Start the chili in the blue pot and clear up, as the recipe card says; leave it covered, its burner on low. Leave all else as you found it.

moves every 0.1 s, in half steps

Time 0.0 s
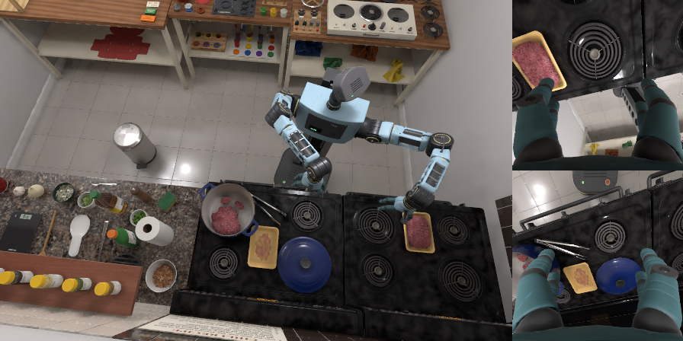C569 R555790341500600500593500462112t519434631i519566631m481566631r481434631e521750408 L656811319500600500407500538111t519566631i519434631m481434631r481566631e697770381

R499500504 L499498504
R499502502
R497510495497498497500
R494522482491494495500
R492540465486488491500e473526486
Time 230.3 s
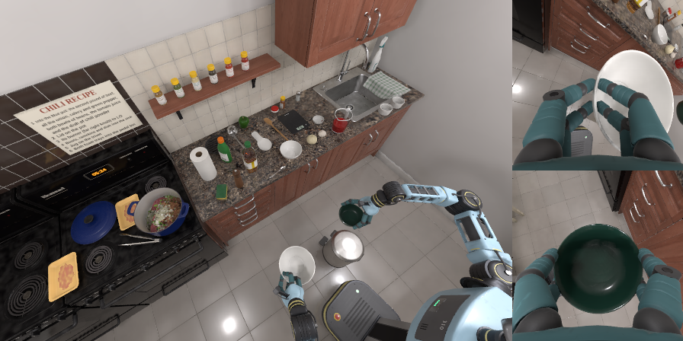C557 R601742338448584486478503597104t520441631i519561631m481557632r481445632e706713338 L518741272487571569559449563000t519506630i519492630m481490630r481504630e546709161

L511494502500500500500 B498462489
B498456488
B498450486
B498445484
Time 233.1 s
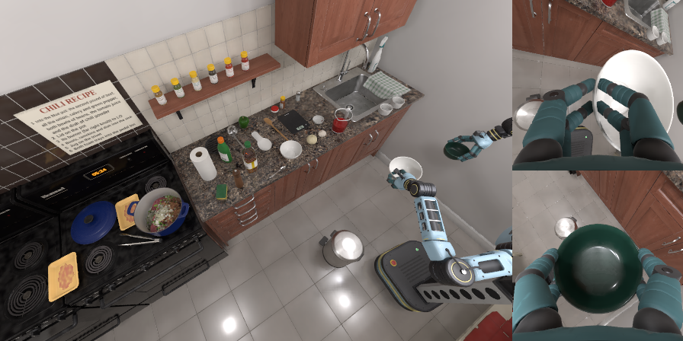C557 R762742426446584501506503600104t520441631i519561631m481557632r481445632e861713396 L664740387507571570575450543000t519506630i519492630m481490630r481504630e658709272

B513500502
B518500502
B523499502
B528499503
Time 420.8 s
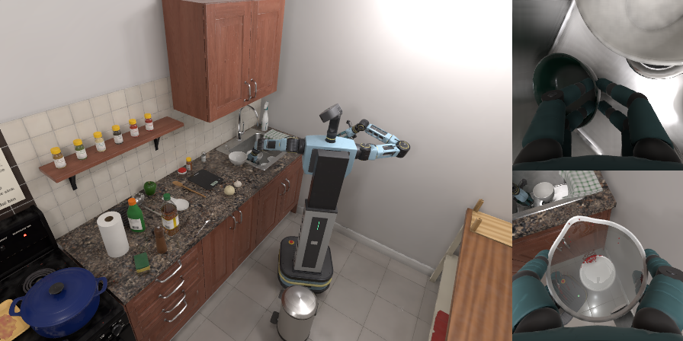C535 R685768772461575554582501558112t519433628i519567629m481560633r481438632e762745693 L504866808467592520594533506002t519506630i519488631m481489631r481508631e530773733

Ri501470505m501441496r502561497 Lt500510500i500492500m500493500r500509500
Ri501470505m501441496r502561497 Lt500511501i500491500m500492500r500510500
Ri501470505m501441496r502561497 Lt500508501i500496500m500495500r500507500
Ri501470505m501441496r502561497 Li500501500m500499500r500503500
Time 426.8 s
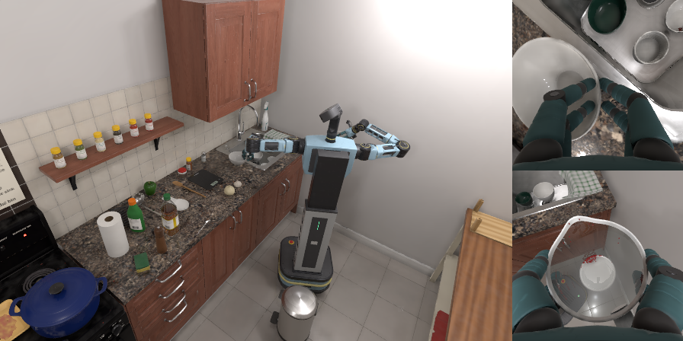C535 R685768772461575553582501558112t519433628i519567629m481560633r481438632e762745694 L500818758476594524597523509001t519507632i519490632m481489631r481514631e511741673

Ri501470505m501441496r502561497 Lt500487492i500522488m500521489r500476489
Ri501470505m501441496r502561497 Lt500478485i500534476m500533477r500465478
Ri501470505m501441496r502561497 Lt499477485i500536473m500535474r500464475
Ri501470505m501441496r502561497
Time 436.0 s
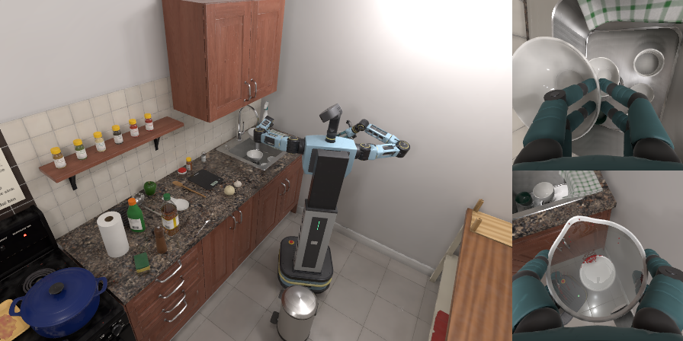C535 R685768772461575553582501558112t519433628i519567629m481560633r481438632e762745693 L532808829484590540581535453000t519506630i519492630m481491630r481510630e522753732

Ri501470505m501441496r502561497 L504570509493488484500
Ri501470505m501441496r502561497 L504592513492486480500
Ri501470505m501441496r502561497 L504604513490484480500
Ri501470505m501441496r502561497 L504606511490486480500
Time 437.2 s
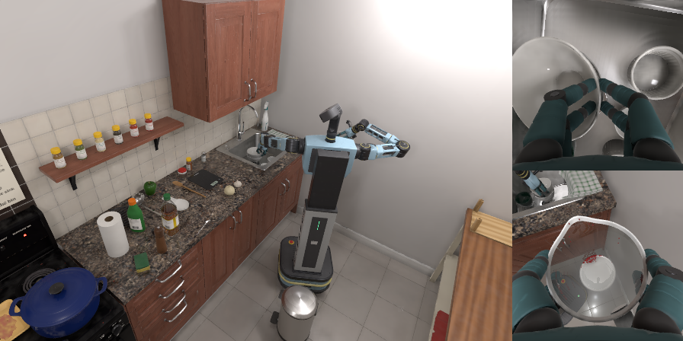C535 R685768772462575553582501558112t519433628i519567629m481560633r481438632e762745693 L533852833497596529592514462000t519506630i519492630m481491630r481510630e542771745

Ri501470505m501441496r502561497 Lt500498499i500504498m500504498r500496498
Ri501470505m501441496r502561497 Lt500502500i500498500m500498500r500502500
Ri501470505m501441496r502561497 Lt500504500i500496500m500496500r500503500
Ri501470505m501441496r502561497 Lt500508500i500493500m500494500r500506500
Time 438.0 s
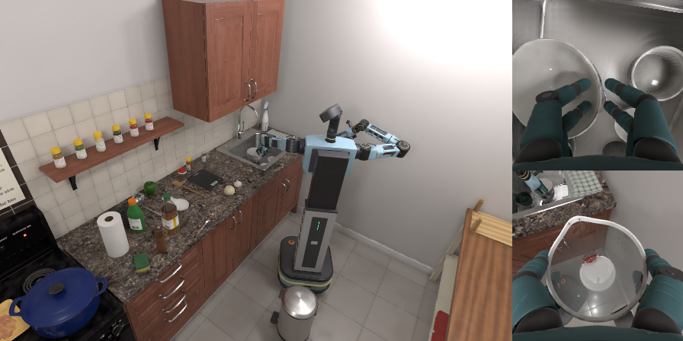C535 R685768772461575553582501558112t519433628i519567629m481560633r481438632e762745693 L533853833497595530592514462017t519517630i519483631m481483631r481517631e543772745

Ri501470505m501441496r502561497
Ri501470505m501441496r502561497
Ri501470505m501441496r502561497
Ri501470505m501441496r502561497
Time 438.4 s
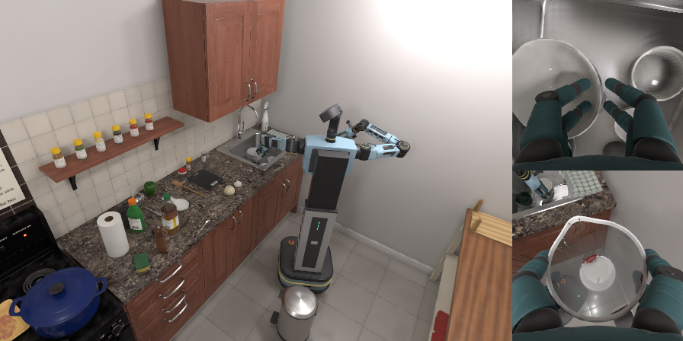C535 R685768772461575553582501558112t519433628i519567629m481560633r481438632e762745693 L533853833497595530592514462018t519517631i519483631m481483631r481517631e543772745

Ri501470505m501441496r502561497
Ri501470505m501441496r502561497
Ri501470505m501441496r502561497
Ri501470505m501441496r502561497
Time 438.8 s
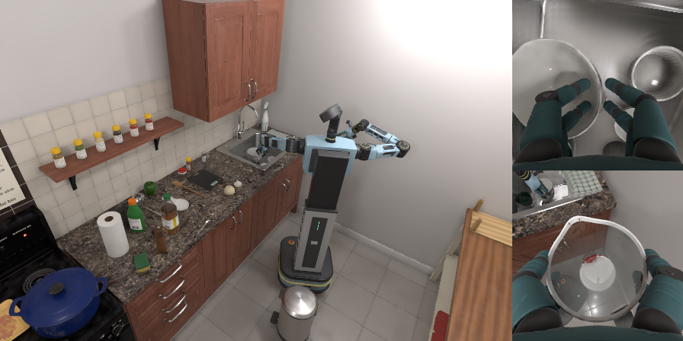C535 R685768772461575553582501558112t519433628i519567629m481560633r481438632e762745693 L533853833497595530592514462018t519517631i519483631m481483631r481517631e543772745

Ri501470505m501441496r502561497
Ri501470505m501441496r502561497 L500496498
R511482498500502500500i501470505m501441496r502561497 L501482496
R527462499500506500500i501470505m501441496r502561497 L503464495498500498500
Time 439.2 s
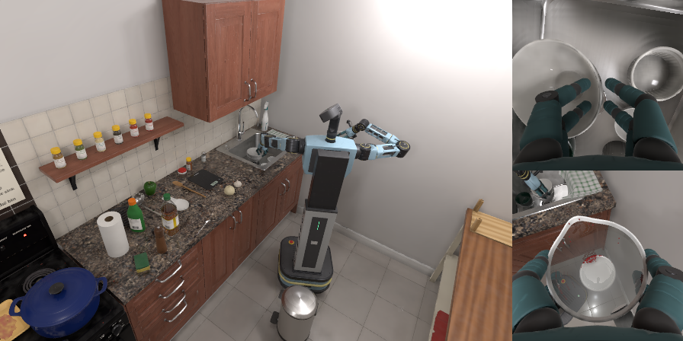C535 R685767772462575554582501557112t519433628i519567629m481560633r481438632e762745693 L533851833497595530592514462018t519517631i519483631m481483631r481517631e543772745

R551430502500514498500t499519505i501470505m501441496r502561497 L504428493
R569402501500520498500i501470505m501441496r502561497 L504394491500500500500
R581384502500522498500i501470505m501441496r502561497 L510368482504506509500
R585376503500524498500i501470505m501441496r502561497 L521360467509512516500
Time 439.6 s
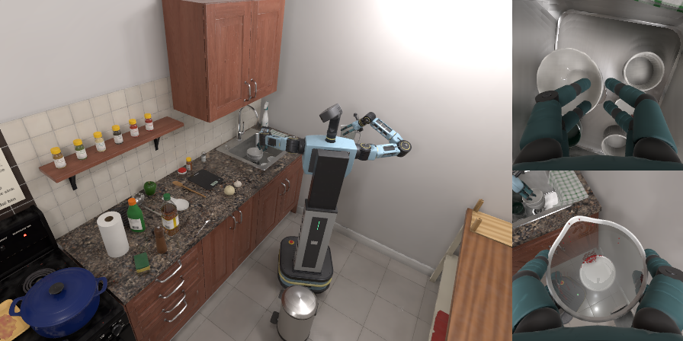C535 R697751773468576557588500548112t519433628i519567629m481560633r481438632e762743691 L534834831496595531591517461018t519517631i519483631m481483631r481517631e533764741

R587376503501524496500i501470505m501441496r502561497 L534358454512516521500
R589376505501524496500i501470505m501441496r502561497 L543360447514514521500t500503500i500496501m500497501r500504500
R589376505501524496500i501470505m501441496r502561497 L553364447515508515500t500506500i500494501m500494501r500506500
R587376505500524498500i501470505m501441496r502561497e486462538 L561370451516498503500i500494500m500494500r500506500
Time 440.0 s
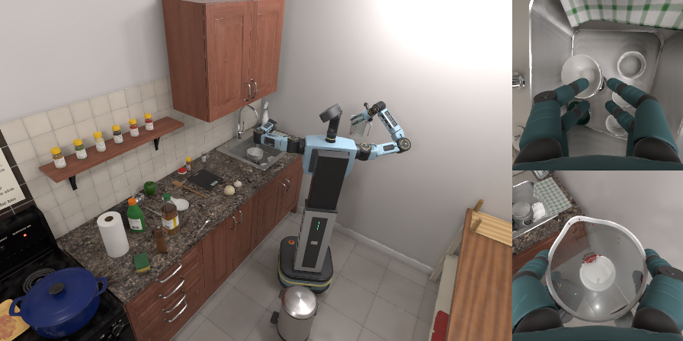C535 R713730774478576561593499536112t519433628i519567629m481560633r481438632e761739695 L542810823488591540585530457025t519521631i519479631m481480631r481520631e522755731

R575392503500522498500i501470505m501441496r502561497 L570372457516488489500
R559416501500518498500i501470505m501441496r502561497 L576374458515480476500
R536448501i501470505m501441496r502561497 L581376459516474469500
R516474499i501470505m501441496r502561497 L583378459515472464500
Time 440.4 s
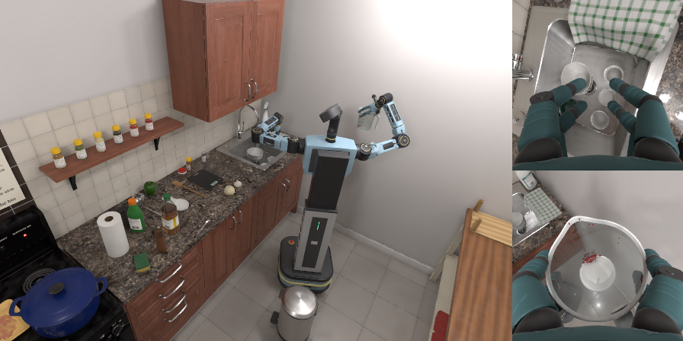C535 R722717775483576562596498527112t519433628i519567629m481560633r481438632e759734700 L555789816494588548593523470030t519523631i519477631m481477631r481523631e518750725

Ri501470505m501441496r502561497 L585378462515470464500e498474502
Ri501470505m501441496r502561497 L585380462515470464500e503474505
Ri501470505m501441496r502561497 L576394466512474468500e506472509
Ri501470505m501441496r502561497 L561416471511480474500e506480509
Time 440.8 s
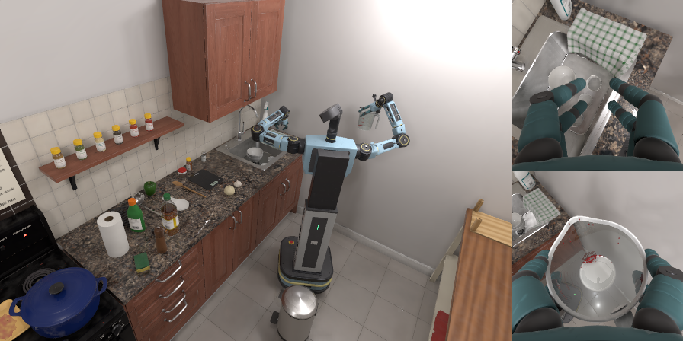C535 R722716775484576563596498527112t519433628i519567629m481560633r481438632e759733700 L569769810502583555599505488030t519523631i519477631m481477631r481523631e518746725

Ri501470505m501441496r502561497 L536446483505488483500e506488509
Ri501470505m501441496r502561497 L516474491
Ri501470505m501441496r502561497 L505492497501498496500
Ri501470505m501441496r502561497
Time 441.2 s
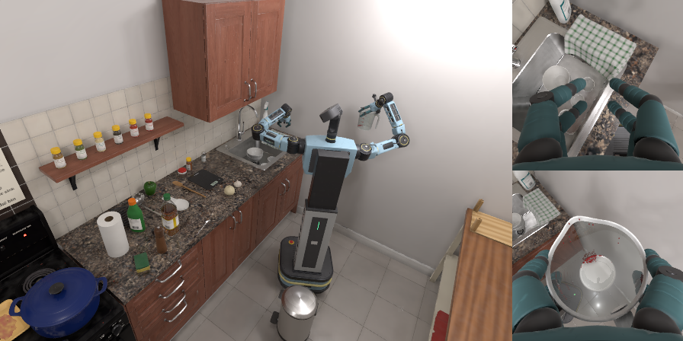C535 R722716775484576563596498527112t519433628i519567629m481560633r481438632e759733700 L572765809504582557600500492030t519523631i519477631m481477631r481523631e518744726

Ri501470505m501441496r502561497
R501498496i501470505m501441496r502561497
Ri501470505m501441496r502561497
Ri501470505m501441496r502561497
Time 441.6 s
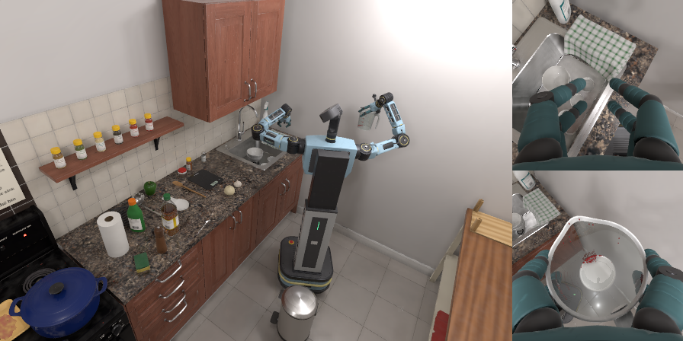C535 R723716775484576563596498527112t519433628i519567629m481560633r481438632e759733700 L572765809505582557600500492030t519523631i519477631m481477631r481523631e518744726

Ri501470505m501441496r502561497 L497500495
Ri501470505m501441496r502561497
Ri501470505m501441496r502561497
Ri501470505m501441496r502561497
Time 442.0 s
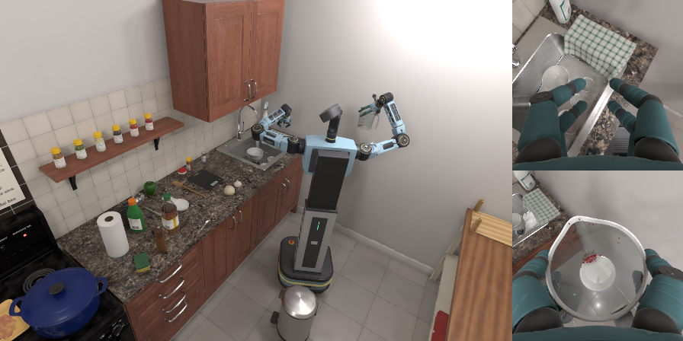C535 R723716775484576563596498527112t519433628i519567629m481560633r481438632e759733700 L572765809505582557600500492030t519523631i519477631m481477631r481523631e518744726

Ri501470505m501441496r502561497
Ri501470505m501441496r502561497
Ri501470505m501441496r502561497
Ri501470505m501441496r502561497
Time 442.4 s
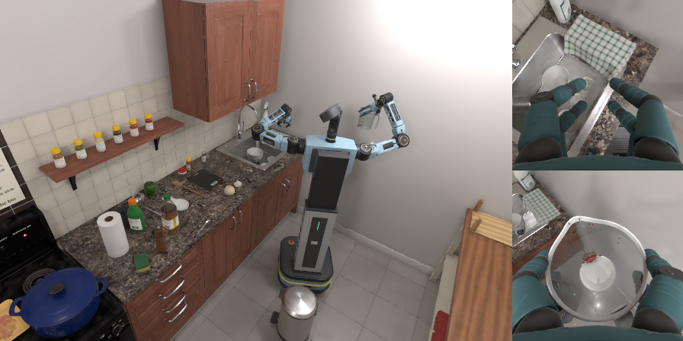C535 R723716775484576563596498527112t519433628i519567629m481560633r481438632e759733700 L572765809505582557600500492030t519523631i519477631m481477631r481523631e518744726

Ri501470505m501441496r502561497 L500498498
Ri501470505m501441496r502561497
Ri501470505m501441496r502561497
Ri501470505m501441496r502561497
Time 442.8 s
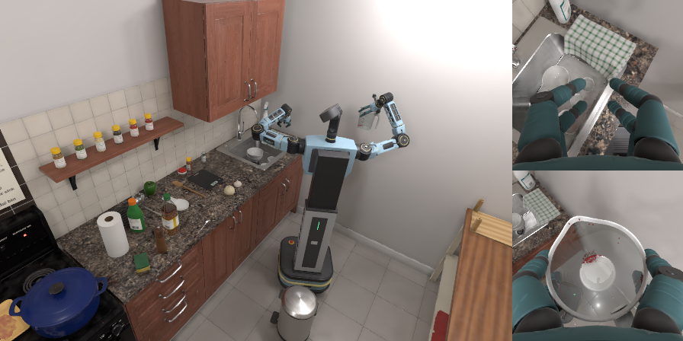C535 R723716775484576563596498527112t519433628i519567629m481560633r481438632e759733700 L572765809505582557600500492030t519523631i519477631m481477631r481523631e518744726

Ri501470505m501441496r502561497 B500500501
Ri501470505m501441496r502561497 B499498505
Ri501470505m501441496r502561497 B497496512
Ri501470505m501441496r502561497 B495494519
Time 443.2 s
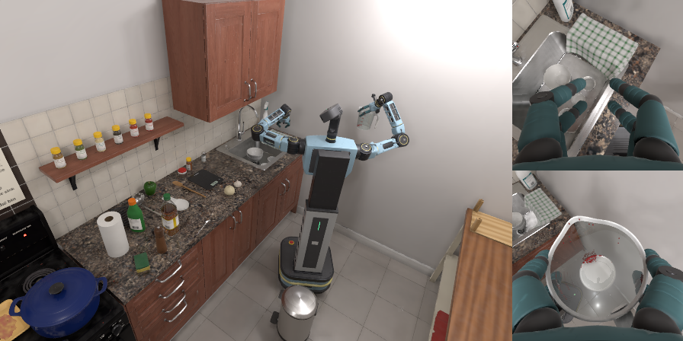C535 R721716776483576562596498529112t519433628i519567629m481560633r481438632e759733702 L570765807503582557600500494030t519523631i519477631m481477631r481523631e518744724

Ri501470505m501441496r502561497 B493493525
Ri501470505m501441496r502561497 B491491531
Ri501470505m501441496r502561497 B490489537
Ri501470505m501441496r502561497 B489486543
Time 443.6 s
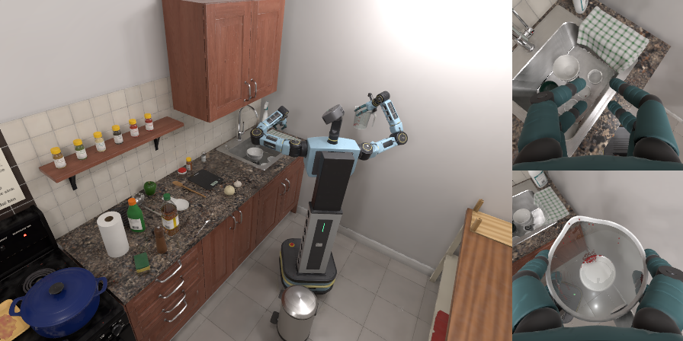C535 R714716779477576561593498538112t519433628i519567629m481560633r481438632e759733709 L561765796498582557600500503030t519523631i519477631m481477631r481523631e517744710

Ri501470505m501441496r502561497 B488484549
Ri501470505m501441496r502561497 B486483555
Ri501470505m501441496r502561497 B485482560
Ri501470505m501441496r502561497 B484480564
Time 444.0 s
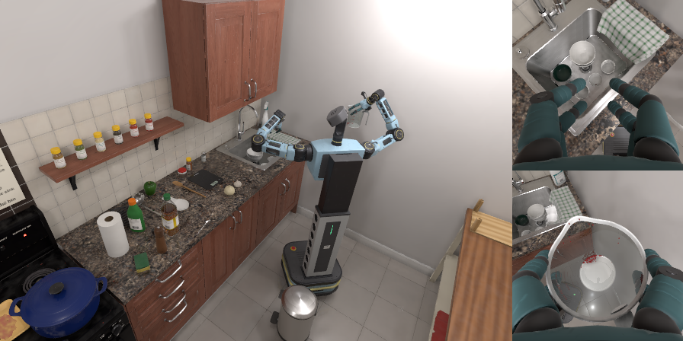C535 R702716785468576556585498552112t519433628i519567629m481560633r481438632e758733721 L548765777489582556598500519030t519523631i519477631m481477631r481523631e518744686

Ri501470505m501441496r502561497 B483478568
Ri501470505m501441496r502561497 B482477573
Ri501470505m501441496r502561497 B481476577
Ri501470505m501441496r502561497 B480475580
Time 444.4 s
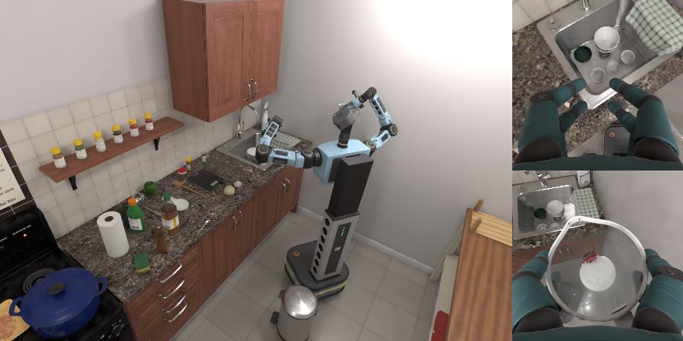C535 R686716789456576548572498569112t519433628i519567629m481560633r481438632e754733738 L536765748477582553592500540030t519523631i519477631m481477631r481523631e526744654

Ri501470505m501441496r502561497 B479474582
Ri501470505m501441496r502561497 B479473585
Ri501470505m501441496r502561497 B479472587
Ri501470505m501441496r502561497 B479472589
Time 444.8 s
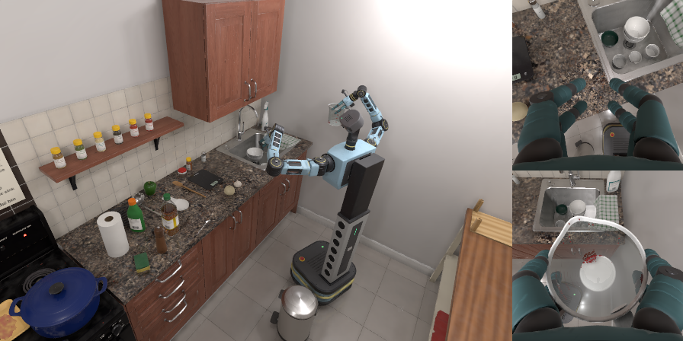C535 R666716788446576536554498584112t519433628i519567629m481560633r481438632e744733756 L531765713465582546579500561030t519523631i519477631m481477631r481523631e544744619

Ri501470505m501441496r502561497 B478472589
Ri501470505m501441496r502561497 B478471590
Ri501470505m501441496r502561497 B478471590
Ri501470505m501441496r502561497 B478471590
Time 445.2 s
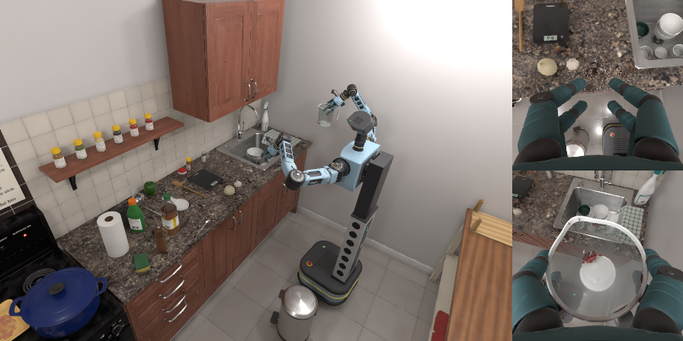C535 R645716783439576521530498595112t519433628i519567629m481560633r481438632e729733772 L534765675455582535561500579030t519523631i519477631m481477631r481523631e571744588

Ri501470505m501441496r502561497 B478472589
Ri501470505m501441496r502561497 B479472588
Ri501470505m501441496r502561497 B479473586
Ri501470505m501441496r502561497 B480473583
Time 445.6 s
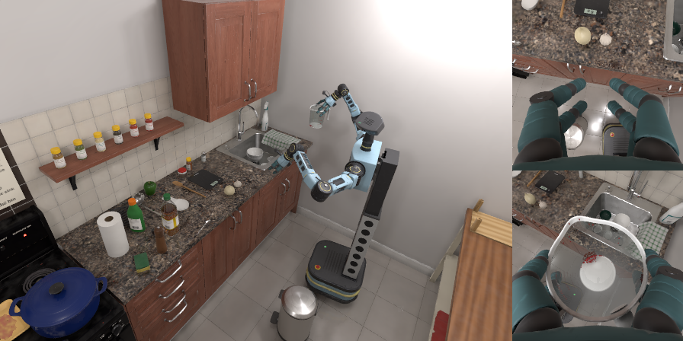C535 R627716773435576505505498600112t519433628i519567629m481560633r481438632e712733783 L547765641447582523540500592030t519523631i519477631m481477631r481523631e604744566

Ri501470505m501441496r502561497 B480474581
Ri501470505m501441496r502561497 B481475578
Ri501470505m501441496r502561497 B481477574
Ri501470505m501441496r502561497 B483478570
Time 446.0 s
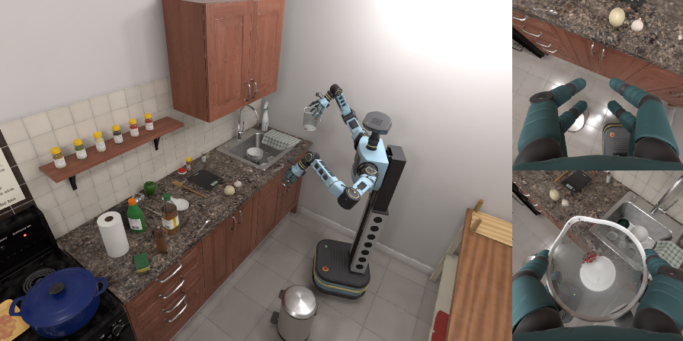C535 R615716761436576491483498599112t519433628i519567629m481560633r481438632e694733789 L565765615444582511518500598030t519523631i519477631m481477631r481523631e638744553

Ri501470505m501441496r502561497 B484480566
Ri501470505m501441496r502561497 B485481561
Ri501470505m501441496r502561497 B485483556
Ri501470505m501441496r502561497 B487484550
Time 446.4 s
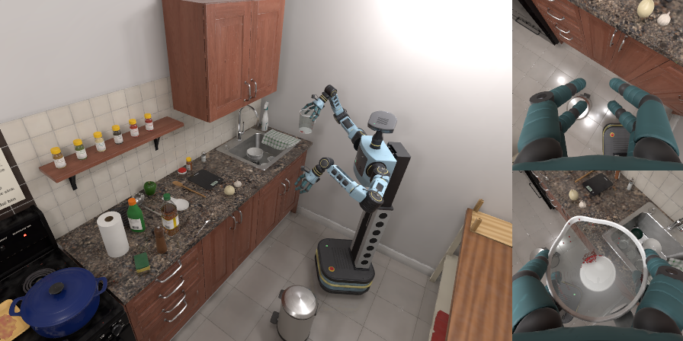C535 R606716749439576480467498594112t519433628i519567629m481560633r481438632e679733791 L582765597443582501501500600030t519523631i519477631m481477631r481523631e666744549

Ri501470505m501441496r502561497 B488486545
Ri501470505m501441496r502561497 B490488539
Ri501470505m501441496r502561497 B491490534
Ri501470505m501441496r502561497 B493492527
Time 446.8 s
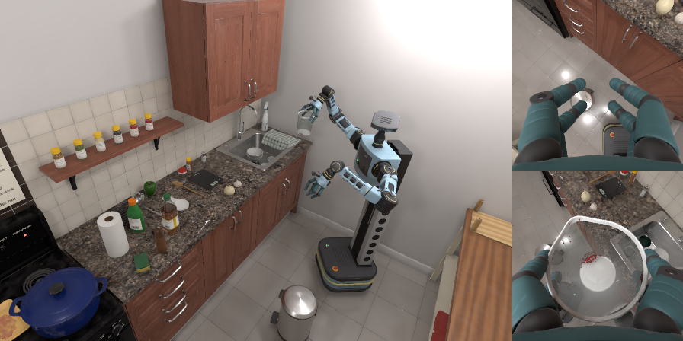C535 R603716743441576474458498591112t519433628i519567629m481560633r481438632e670733791 L594765588443582495491500600030t519523631i519477631m481477631r481523631e684744549

Ri501470505m501441496r502561497 B495494521
Ri501470505m501441496r502561497 B497496514
Ri501470505m501441496r502561497 B498497508
Ri501470505m501441496r502561497 B499500502
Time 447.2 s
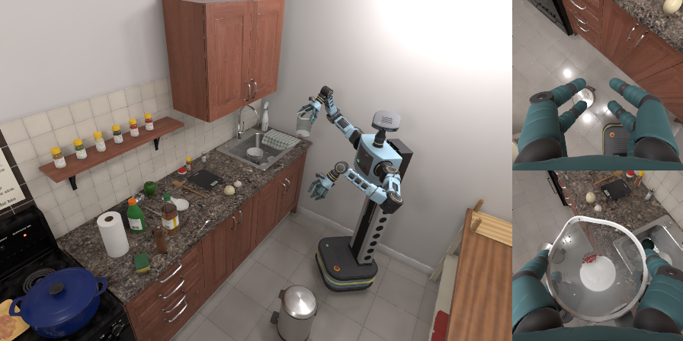C535 R601716739442576471453498588112t519433628i519567629m481560633r481438632e666733790 L599765584443582492487500599030t519523631i519477631m481477631r481523631e692744549

Ri501470505m501441496r502561497 B500504498
Ri501470505m501441496r502561497 B500508496
Ri501470505m501441496r502561497 B500512495
Ri501470505m501441496r502561497 B500516494
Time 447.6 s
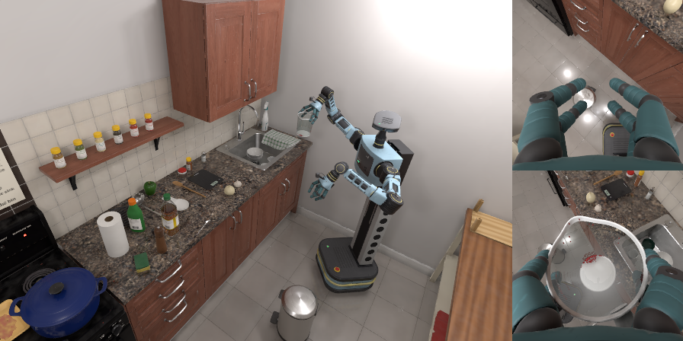C535 R602716737442576472454498589112t519433628i519567629m481560633r481438632e667733788 L599765583443582493488500599030t519523631i519477631m481477631r481523631e691744547

Ri501470505m501441496r502561497 B500521493
Ri501470505m501441496r502561497 B500525491
Ri501470505m501441496r502561497 L503500496 B501529489
Ri501470505m501441496r502561497 B501532487
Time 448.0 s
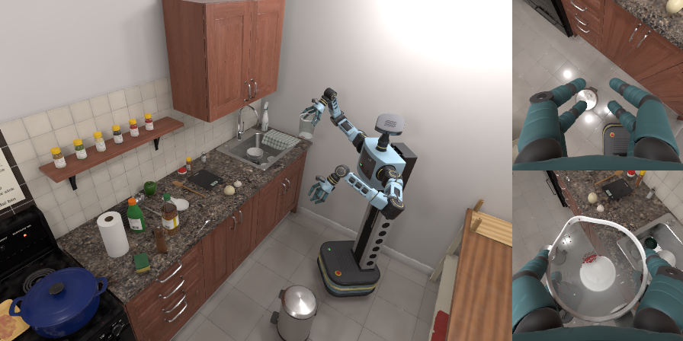C535 R605716730441576473457498590112t519433628i519567629m481560633r481438632e671733780 L597765575443582495491500600030t519523631i519477631m481477631r481523631e689744538

Ri501470505m501441496r502561497 B501536486
Ri501470505m501441496r502561497 B501540485
Ri501470505m501441496r502561497 B501544484
Ri501470505m501441496r502561497 B501547482
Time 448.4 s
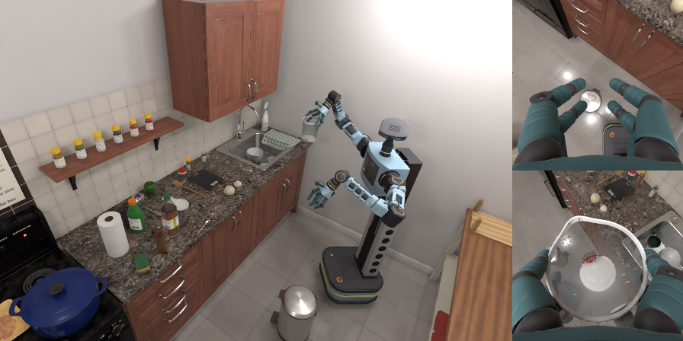C535 R609716718440576476461498592112t519433628i519567629m481560633r481438632e677733766 L595765564443582497495500600030t519523631i519477631m481477631r481523631e685744524

Ri501470505m501441496r502561497 B501550481
Ri501470505m501441496r502561497 B502553480
Ri501470505m501441496r502561497 B502556479
Ri501470505m501441496r502561497 B502559477
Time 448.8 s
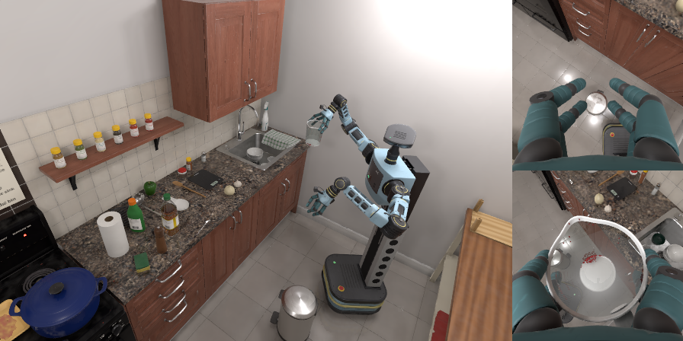C535 R614716703438576480466498594112t519433628i519567629m481560633r481438632e684733747 L590765550443582500501500600030t519523631i519477631m481477631r481523631e678744505

Ri501470505m501441496r502561497 B501562476
Ri501470505m501441496r502561497 B502564476
Ri501470505m501441496r502561497 B502566475
Ri501470505m501441496r502561497 B502569474
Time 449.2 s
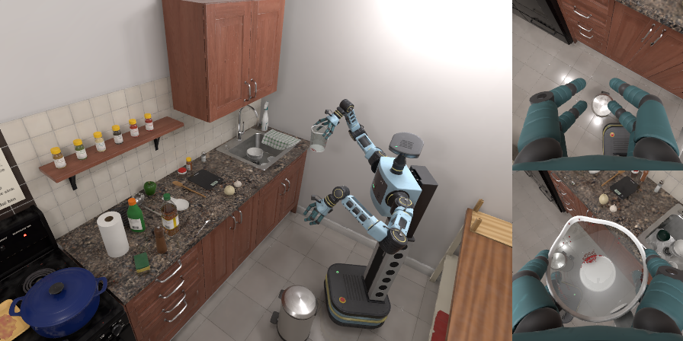C535 R619716684437576484473498596112t519433628i519567629m481560633r481438632e692733723 L584765533443582505508500600030t519523631i519477631m481477631r481523631e669744482

Ri501470505m501441496r502561497 B502571473
Ri501470505m501441496r502561497 B503572473
Ri501470505m501441496r502561497 B503573472
Ri501470505m501441496r502561497 B502574472
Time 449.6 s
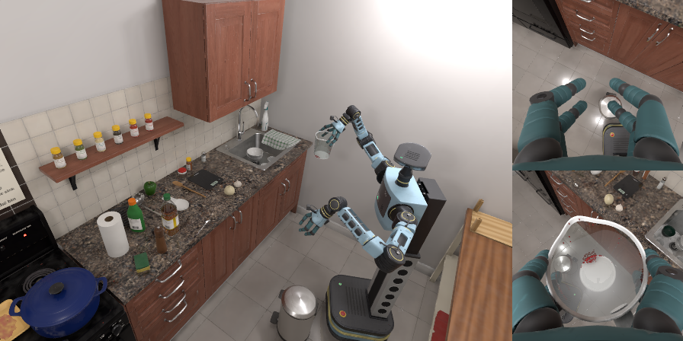C535 R622716662436576489481498598112t519433628i519567629m481560633r481438632e698733696 L576765515444582509516500599030t519523631i519477631m481477631r481523631e656744457

Ri501470505m501441496r502561497 B502575471
Ri501470505m501441496r502561497 B503576471
Ri501470505m501441496r502561497 B503576471
Ri501470505m501441496r502561497 B503576471
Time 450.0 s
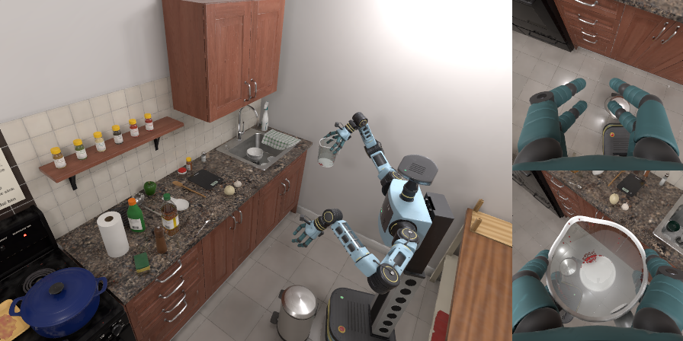C535 R624716639435576494489498599112t519433628i519567629m481560633r481438632e703733667 L566765496444582514524500597030t519523631i519477631m481477631r481523631e641744433

Ri501470505m501441496r502561497 B503576471
Ri501470505m501441496r502561497 B503576471
Ri501470505m501441496r502561497 B502576471
Ri501470505m501441496r502561497 B502575471
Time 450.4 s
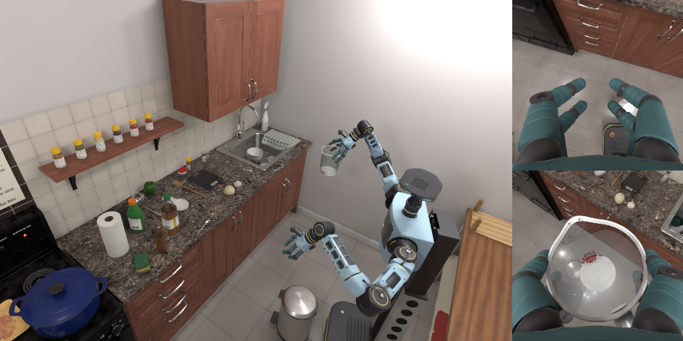C535 R624716616435576500498498600112t519433628i519567629m481560633r481438632e705733637 L554765479446582518532500595030t519523631i519477631m481477631r481523631e623744409

Ri501470505m501441496r502561497 B502574472
Ri501470505m501441496r502561497 B503572473
Ri501470505m501441496r502561497 B503571473
Ri501470505m501441496r502561497 B503569473
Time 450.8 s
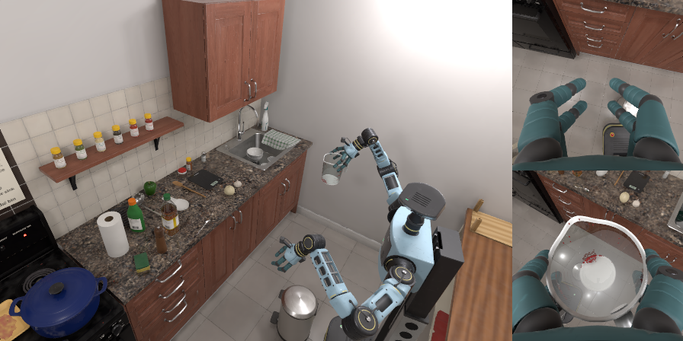C535 R622716595435576505505498600112t519433628i519567629m481560633r481438632e704733609 L541765463447582523540500592030t519523631i519477631m481477631r481523631e605744388

Ri501470505m501441496r502561497 B502568474
Ri501470505m501441496r502561497 B502566475
Ri501470505m501441496r502561497 B501563476
Ri501470505m501441496r502561497 B501560477
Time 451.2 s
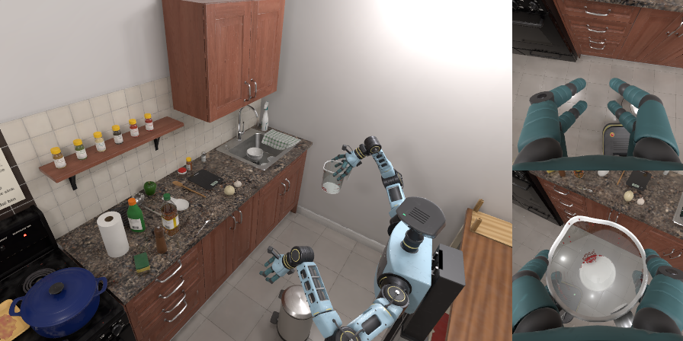C535 R619716575436576510513498599112t519433628i519567629m481560633r481438632e702733583 L529765450449582526546500589030t519523631i519477631m481477631r481523631e587744370

Ri501470505m501441496r502561497 B502558478
Ri501470505m501441496r502561497 B502555479
Ri501470505m501441496r502561497 B502552480
Ri501470505m501441496r502561497 B501549482
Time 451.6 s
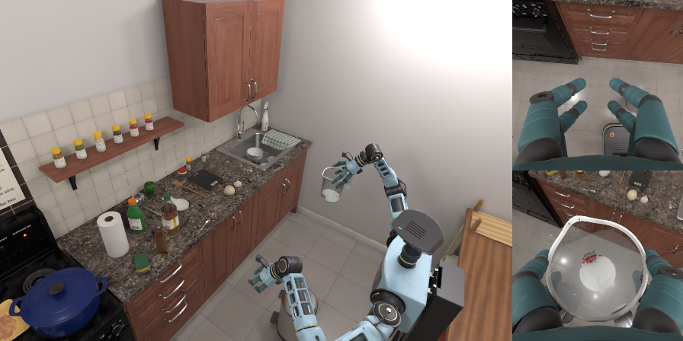C535 R615716560437576513518498598112t519433628i519567629m481560633r481438632e698733562 L518765440451582529551500586030t519523631i519477631m481477631r481523631e571744356

Ri501470505m501441496r502561497 B501545483
Ri501470505m501441496r502561497 B501542484
Ri501470505m501441496r502561497 B501538485
Ri501470505m501441496r502561497 B500535487
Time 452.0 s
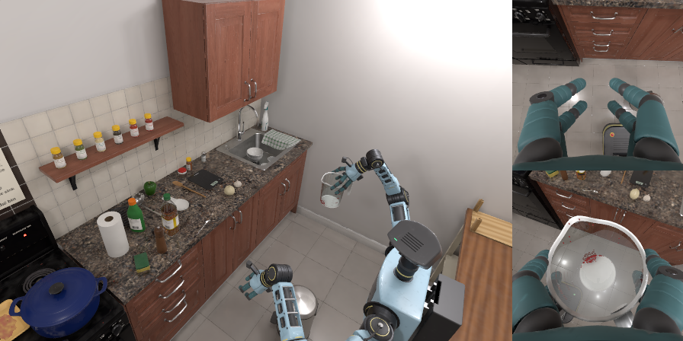C535 R612716547437576516523498597112t519433628i519567629m481560633r481438632e695733546 L509765432452582532555500584030t519523631i519477631m481477631r481523631e558744346

Ri501470505m501441496r502561497 B500530489
Ri501470505m501441496r502561497 B501527490
Ri501470505m501441496r502561497 B501522491
Ri501470505m501441496r502561497 B500519493
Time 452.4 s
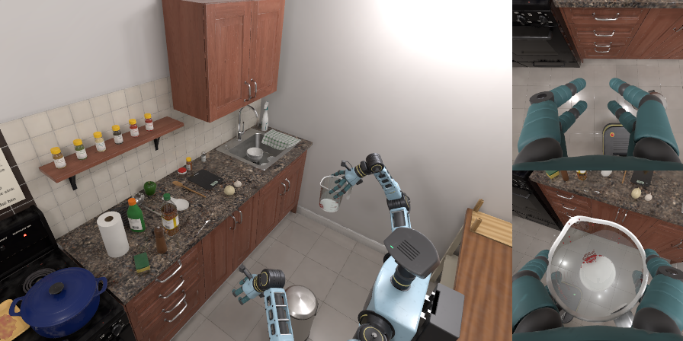C535 R609716540438576518526498597112t519433628i519567629m481560633r481438632e692733535 L504765428453582533557500582030t519523631i519477631m481477631r481523631e549744340

Ri501470505m501441496r502561497 B500514495
Ri501470505m501441496r502561497 B500510496
Ri501470505m501441496r502561497 B500506498
Ri501470505m501441496r502561497 B501502499
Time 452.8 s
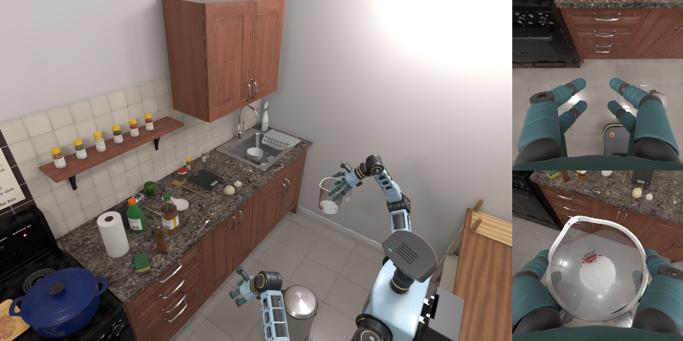C535 R608716537438576519526498596112t519433628i519567629m481560633r481438632e691733531 L502765426453582533558500581030t519523631i519477631m481477631r481523631e546744337

Ri501470505m501441496r502561497 B503500501
Ri501470505m501441496r502561497 B508500503
Ri501470505m501441496r502561497 B513500506
Ri501470505m501441496r502561497 B518500508
